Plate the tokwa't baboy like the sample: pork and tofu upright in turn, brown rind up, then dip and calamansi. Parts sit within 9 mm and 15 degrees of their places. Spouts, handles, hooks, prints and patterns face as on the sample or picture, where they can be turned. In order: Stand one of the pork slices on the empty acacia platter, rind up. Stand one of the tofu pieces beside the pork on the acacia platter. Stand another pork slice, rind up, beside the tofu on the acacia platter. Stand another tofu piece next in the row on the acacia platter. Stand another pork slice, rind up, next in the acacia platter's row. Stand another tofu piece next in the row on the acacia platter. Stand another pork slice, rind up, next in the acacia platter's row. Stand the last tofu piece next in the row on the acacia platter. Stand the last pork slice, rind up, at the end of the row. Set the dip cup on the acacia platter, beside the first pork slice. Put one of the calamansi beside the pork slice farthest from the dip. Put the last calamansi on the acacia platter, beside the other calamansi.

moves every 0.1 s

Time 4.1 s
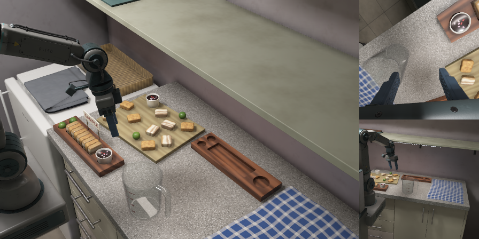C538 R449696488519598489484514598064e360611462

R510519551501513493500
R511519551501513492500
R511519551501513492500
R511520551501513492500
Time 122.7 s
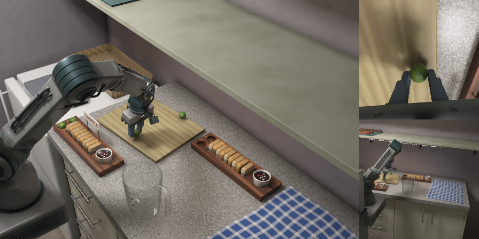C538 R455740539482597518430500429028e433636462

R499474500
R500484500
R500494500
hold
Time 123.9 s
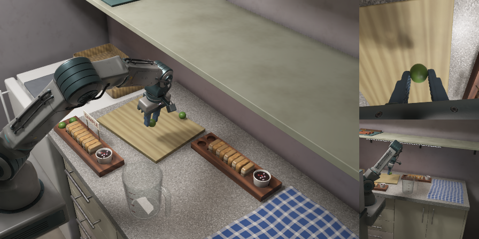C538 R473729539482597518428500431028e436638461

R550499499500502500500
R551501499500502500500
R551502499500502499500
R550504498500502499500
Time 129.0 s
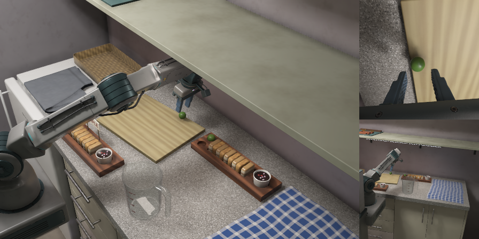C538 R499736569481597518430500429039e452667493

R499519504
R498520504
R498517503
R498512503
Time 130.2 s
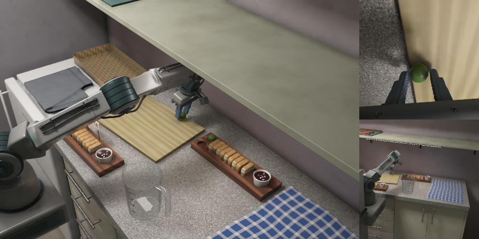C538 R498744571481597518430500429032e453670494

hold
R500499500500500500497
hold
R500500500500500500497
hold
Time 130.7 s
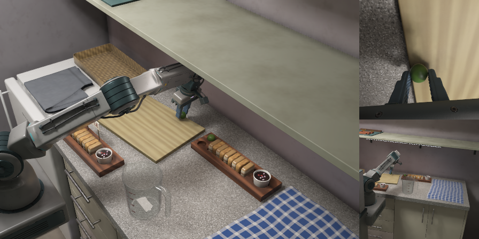C538 R498744571481597518430500429028e453670494

hold
R500498500
R500490500
R500481500
R500475500
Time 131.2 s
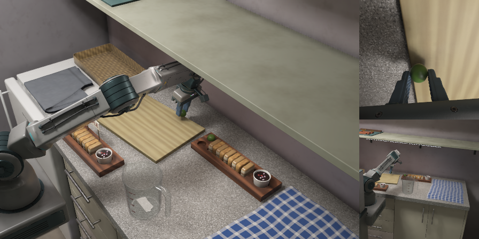C538 R498740571481597518430500429028e453669495

R499475500
R500483500
hold
hold
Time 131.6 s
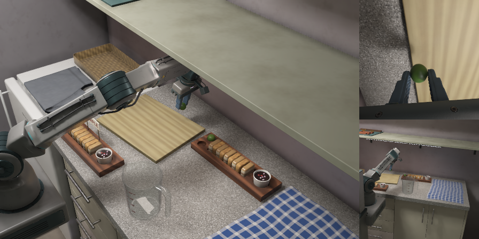C538 R498733571481597518430500429028e451666495

hold
hold
hold
R501496497500497499500
R503492492500492499500
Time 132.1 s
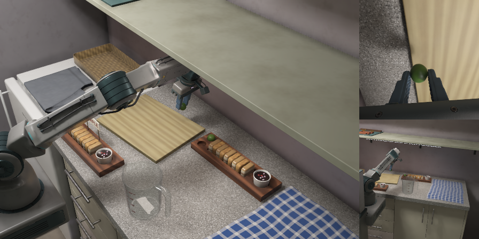C538 R498733571481597518431500428028e451666495

R507489481500484499500
R511490470499478498500
R515493461499475498500e507504484
R516496457499474499500
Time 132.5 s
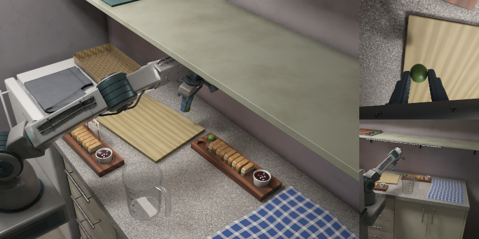C538 R503729560480597511454501411028e453666490

R517501456499474500500
R516503457499474500500
R516508457499474501500
R516512458499474502500
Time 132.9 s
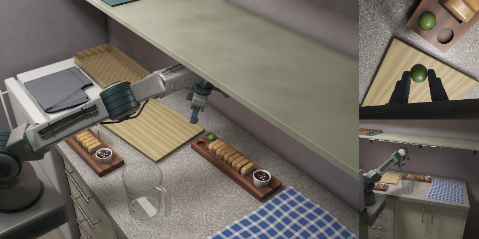C538 R510730542478597503490500401028e455669484

R515518463499474502500
R512520470499475502500
R507518481500481502500
R504513490500488501500
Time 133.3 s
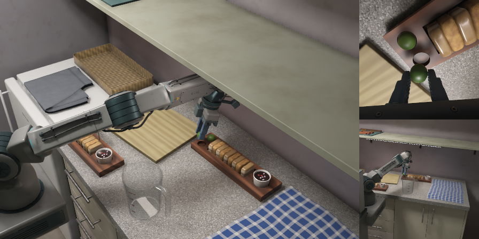C538 R515738529475597494523500403028e458675481

R502507496500494500500
hold
hold
hold
hold
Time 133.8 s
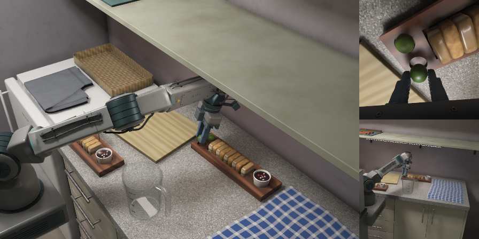C538 R515740528475597493528500404028e458676481

R500503500
R500506501
R500509500
R500508500
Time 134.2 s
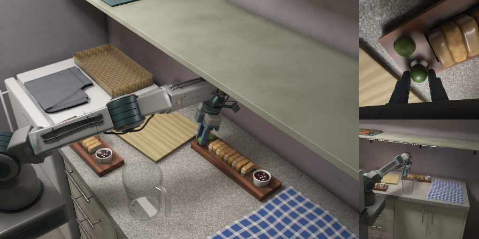C538 R515742528475597493528500404028e459676481

R500507500
R500506500
R500504500
hold
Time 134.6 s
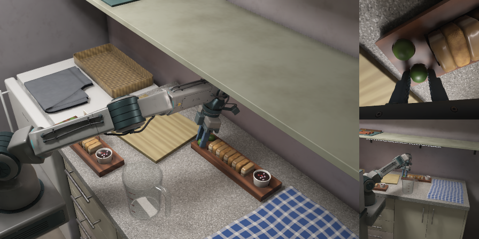C538 R515745528476597493528500404028e459677481

hold
hold
R500500500500500500511
hold
hold
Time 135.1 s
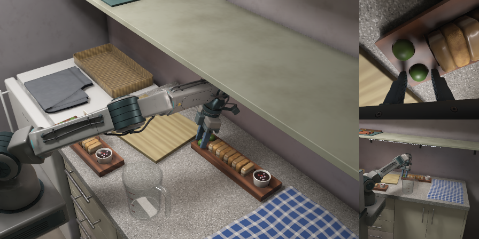C538 R516745528476597493528500404039e459677481

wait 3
R501494501
R501488501
R498477499
R492470496
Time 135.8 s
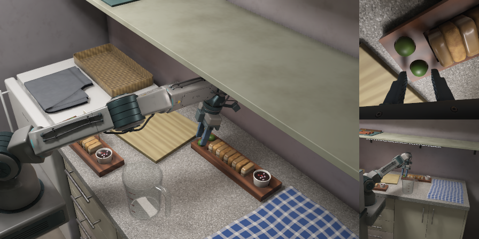C538 R516740529475597493528500404039e458675482

R479472490e492471474
R465481484
R456489480
R454494480
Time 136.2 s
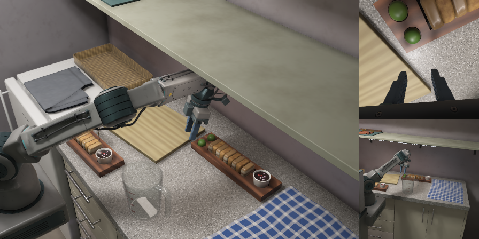C538 R503731523476597493528500404039e453661468

R457498482
R463499484500500501500
R472499488
R483499493
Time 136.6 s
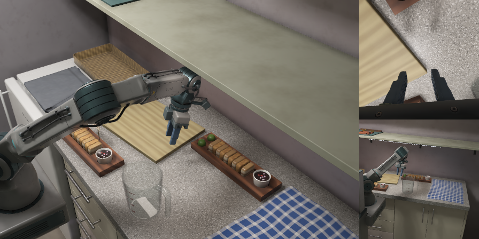C538 R488730516476597493529500404039e445650457

R492500498
hold
hold
hold
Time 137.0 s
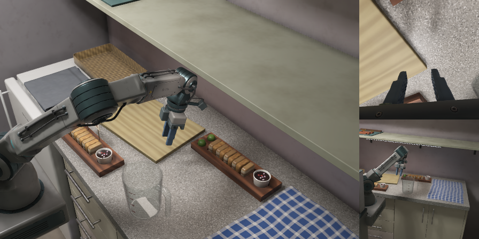C538 R486730516475597493529500404039e444649456

hold
hold
hold
hold
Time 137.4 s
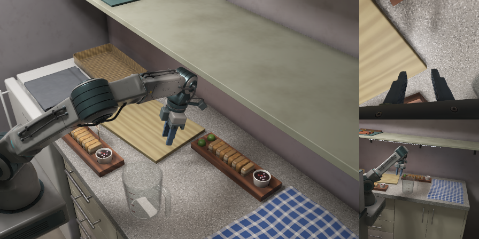C538 R486730516475597493529500404039e444649456

hold
hold
hold
hold
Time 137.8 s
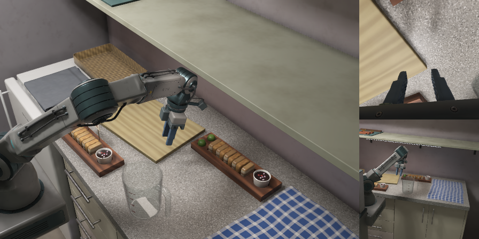C538 R486730516475597493529500404039e444649456

done
